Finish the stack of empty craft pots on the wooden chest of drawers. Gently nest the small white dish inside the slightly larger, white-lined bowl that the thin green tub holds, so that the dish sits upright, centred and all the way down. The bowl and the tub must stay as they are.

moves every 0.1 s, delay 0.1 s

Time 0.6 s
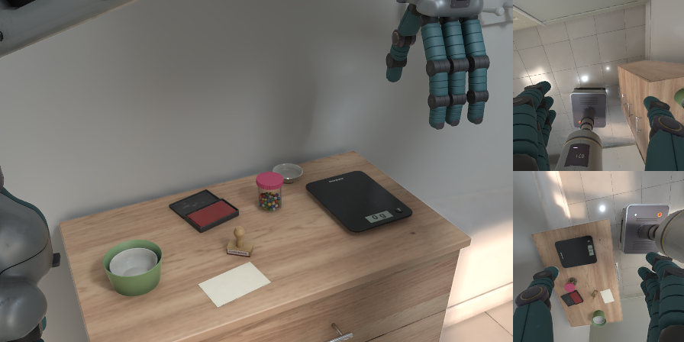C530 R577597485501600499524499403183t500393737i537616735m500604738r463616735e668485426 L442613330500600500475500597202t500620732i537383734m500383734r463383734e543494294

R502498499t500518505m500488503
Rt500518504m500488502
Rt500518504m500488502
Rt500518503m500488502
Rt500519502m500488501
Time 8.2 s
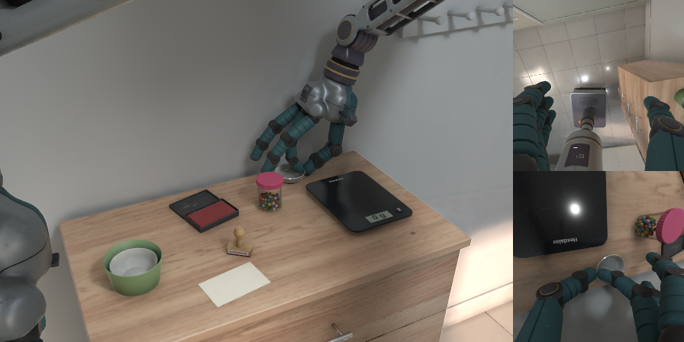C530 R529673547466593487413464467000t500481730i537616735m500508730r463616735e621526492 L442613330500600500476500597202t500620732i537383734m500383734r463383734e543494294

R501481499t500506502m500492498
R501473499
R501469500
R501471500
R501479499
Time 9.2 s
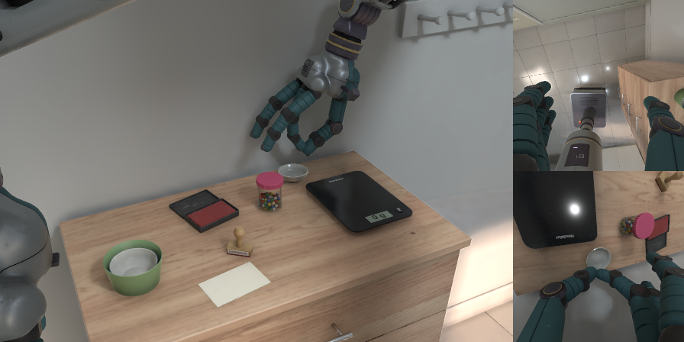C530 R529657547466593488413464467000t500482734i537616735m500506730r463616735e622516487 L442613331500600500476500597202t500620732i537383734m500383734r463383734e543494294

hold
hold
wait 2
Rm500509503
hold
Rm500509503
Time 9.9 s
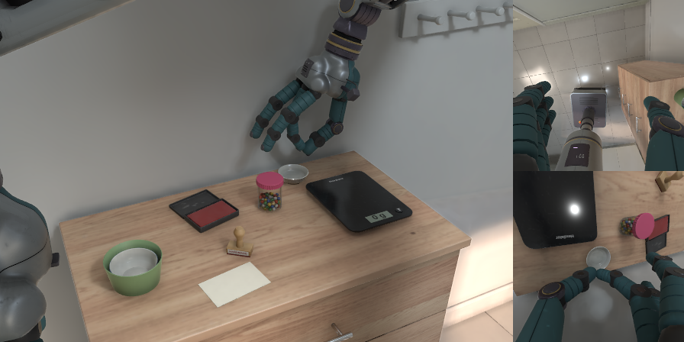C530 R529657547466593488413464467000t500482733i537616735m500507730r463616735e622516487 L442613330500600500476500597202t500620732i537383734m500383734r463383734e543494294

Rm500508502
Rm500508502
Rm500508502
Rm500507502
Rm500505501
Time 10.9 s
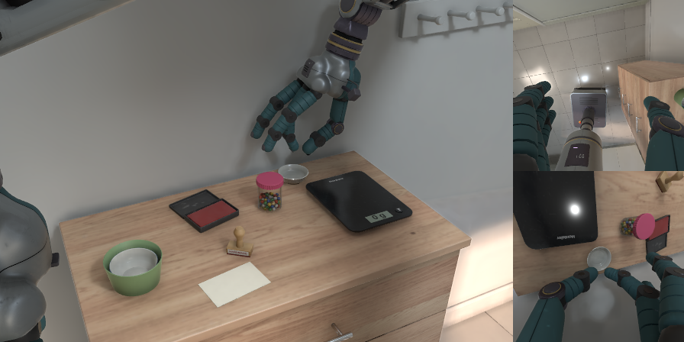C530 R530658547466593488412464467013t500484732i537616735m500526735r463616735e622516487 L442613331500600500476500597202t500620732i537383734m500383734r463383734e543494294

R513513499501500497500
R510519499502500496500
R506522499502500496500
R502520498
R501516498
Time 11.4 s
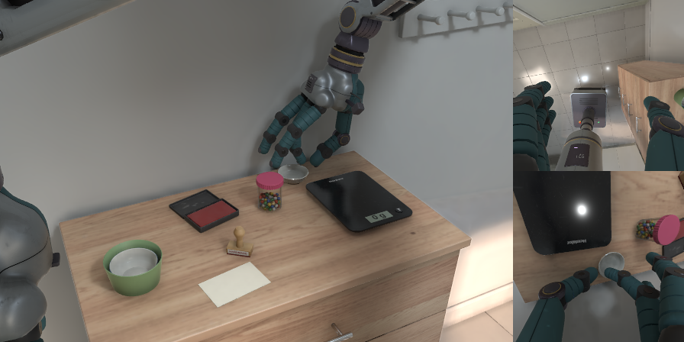C530 R535668547472595490411470467013t500484732i537616735m500526735r463616735e620518488 L442613331500600500476500597202t500620732i537383734m500383734r463383734e543494294

R498511497
R496508497
R496504497
R496501497
hold
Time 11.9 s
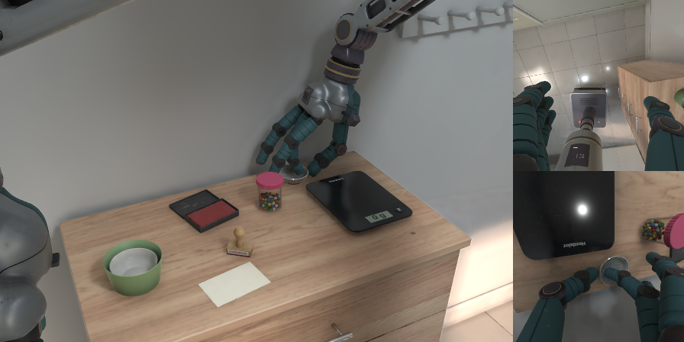C530 R533673546472596490410471467012t500485731i537616735m500526735r463616735e619522491 L442613330500600500476500597202t500620732i537383734m500383734r463383734e543494294

R499500498500500500500t500498501
hold
Rt500496502
Rt500495503
Rt500494503m500495501
Rt500494503m500490497
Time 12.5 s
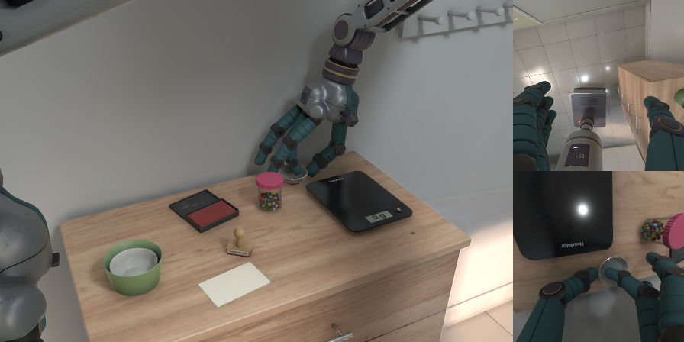C530 R532673546473596490410471467013t500485732i537616735m500526735r463616735e618522491 L442613330500600500475500597202t500620732i537383734m500383734r463383734e543494294

Rm500489497
Rm500489496
R501501499t500495501m500491497
Rt500496501m500491497
Rt500496500m500490496
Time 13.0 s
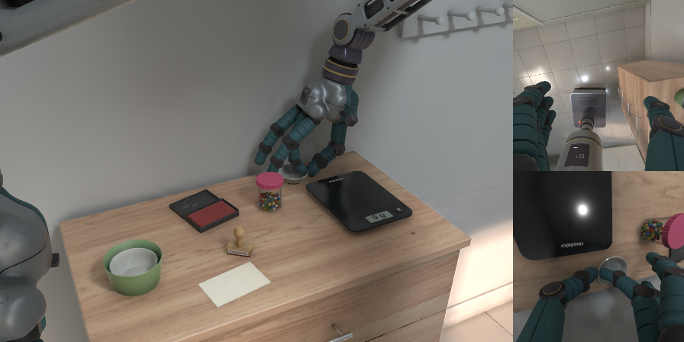C530 R532673546473596490410471467001t500484732i537616735m500513732r463616735e618522491 L442613330500600500476500597202t500620732i537383734m500383734r463383734e543494294

Rt500498500m500489495
Rt500499500m500489495
Rt500501501
Rt500502501m500490495
Rt500504501
Rt500505501
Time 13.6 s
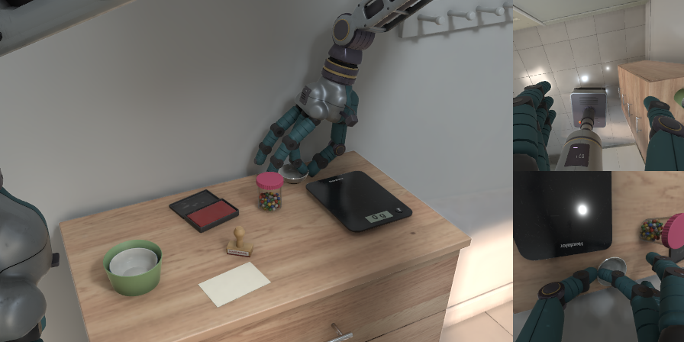C530 R532673546473596490410471467000t500484732i537616735m500510731r463616735e618522491 L442613330500600500476500597202t500620732i537383734m500383734r463383734e543494294

R501500499
R501497499
R500493499m500489495
R501484499t500503498e497493497
R501475499
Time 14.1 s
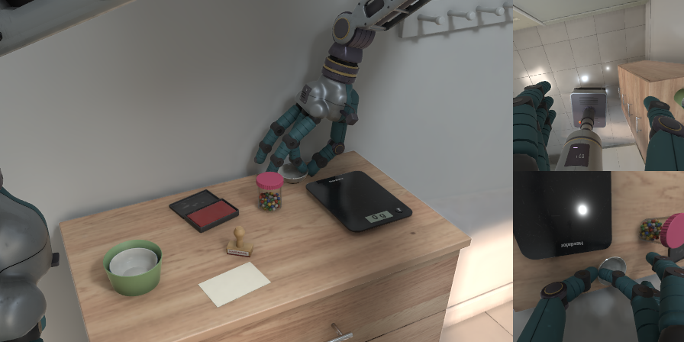C530 R532672546473596490410471467000t500485734i537616735m500511731r463616735e618521490 L442613331500600500475500597202t500620732i537383734m500383734r463383734e543494294

R502471499
R502473499
R502480500
R500487500
R501493500
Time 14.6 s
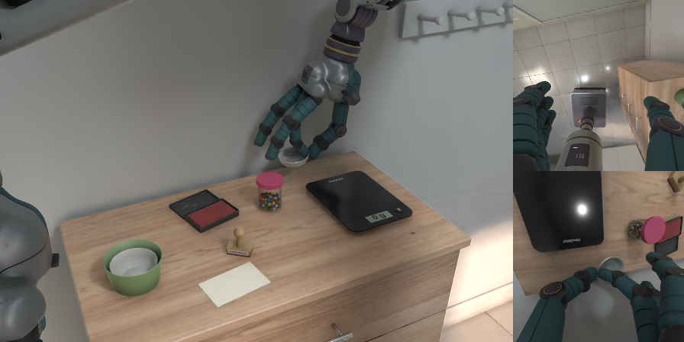C530 R532659546473596491410471467000t500484733i537616735m500511731r463616735e618513486 L442613330500600500475500597202t500620732i537383734m500383734r463383734e543494294

hold
R502498499
hold
hold
R501494499
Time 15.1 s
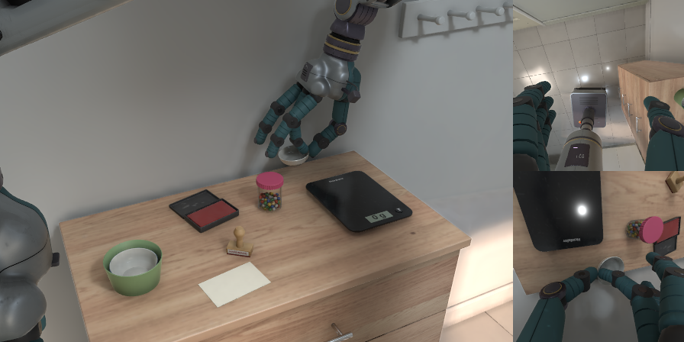C530 R532659546473596490410471467000t500484733i537616735m500511731r463616735e619513486 L442613330500600500476500597202t500620732i537383734m500383734r463383734e543494294

R500489498
R498482495500500499500
R494476491501500498500e487485491
R487471483501500498500e482479486
R480470476501500497500
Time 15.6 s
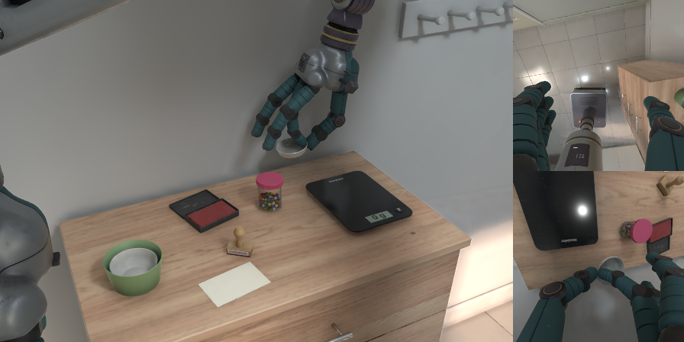C530 R530651544474596491410473467000t500484733i537616735m500511731r463616735e617508482 L442613331500600500475500597202t500620732i537383734m500383734r463383734e543494294

R474474469501500496500
R470478465501499496500
R468483463501499496500
R467486462501499496500e470487488
R467488461501500495500
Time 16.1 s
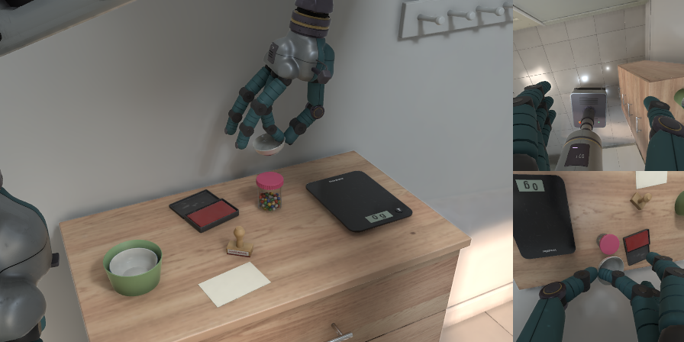C530 R514640526481598494408480466000t500484733i537616735m500511731r463616735e604495472 L442613331500600500476500597202t500620732i537383734m500383734r463383734e543494294

R466490461501500495500
R467493460501499496500
R466494461501499496500
R467495461501500496500e478509505
R466497460501500496500
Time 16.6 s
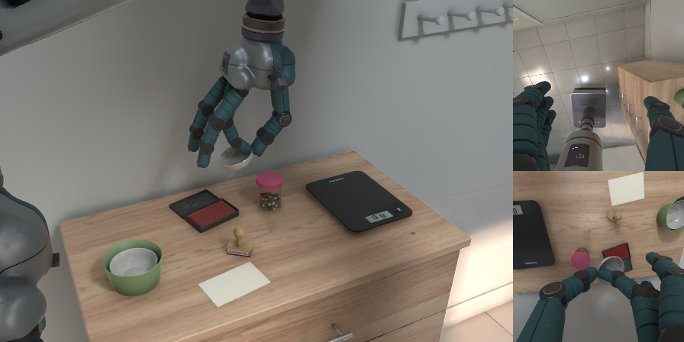C530 R495637505491600497407490466000t500484733i537616735m500511731r463616735e589490466 L442613330500600500475500597202t500620732i537383734m500383734r463383734e543494294

R466499460501499496500
R466500461502499496500e473520512
R466500461502499496500e472522513
R467502461501499497500e467521508
R467503460501500497500e465526509
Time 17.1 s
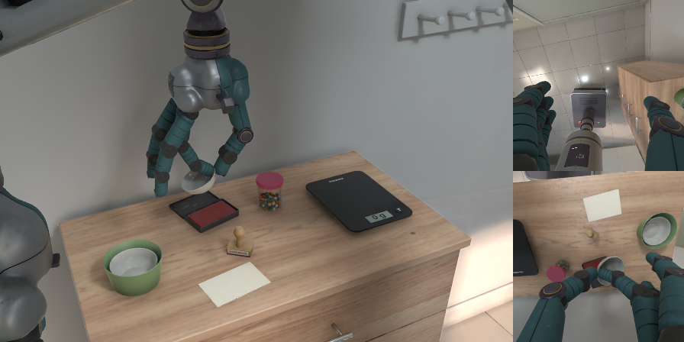C530 R475638485501600500406501465000t500484733i537616735m500511731r463616735e575497470 L442613331500600500476500597202t500620732i537383734m500383734r463383734e543494294

R467505460501500497500e464532511
R467506461501499497500e461532508
R467508462501499498500e461536508
R470509464501500498500e463541509
R473511467501500499500e465540506
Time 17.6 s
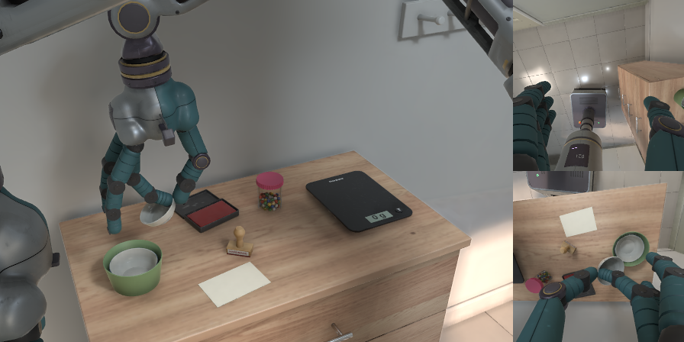C530 R457642464509600503407509465000t500484733i537616735m500511731r463616735e555513473 L441613330500600500476500597202t500620732i537383734m500383734r463383734e544494294

R478510473501499500500e470530500
R484509479501499500500e476527500
R491506487e485523503
R496504493e492517504
R499500497e496510503
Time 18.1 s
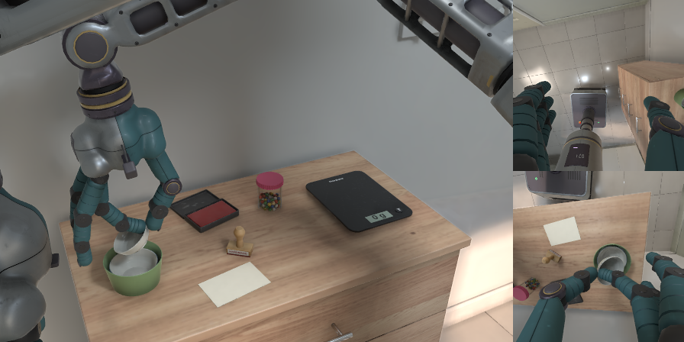C530 R446648453512599505407513465000t500484733i537616735m500511731r463616735e540529475 L441613330500600500475500597202t500620732i537383734m500383734r463383734e544494294

hold
R502498499
hold
hold
R500501499500500499500
